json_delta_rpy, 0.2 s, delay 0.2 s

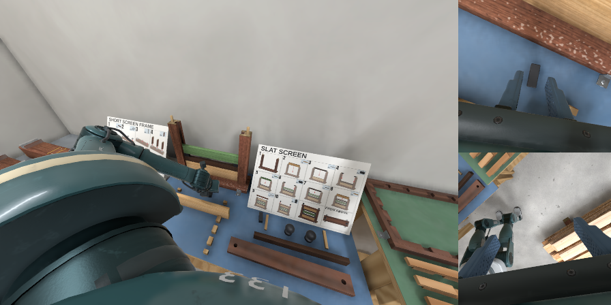R 348 -443 545, 0 0 -100, 0 -100 0, 110. L 384 442 54, 39 28 -88, 58 -81 0, 34. Base. Head 42 38. Camera 93 57 648, 59 53 -61, 67 -75 0

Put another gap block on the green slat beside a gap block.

{"left": {"position": {"x": -0.5, "y": 0.7, "z": -10.1}}}
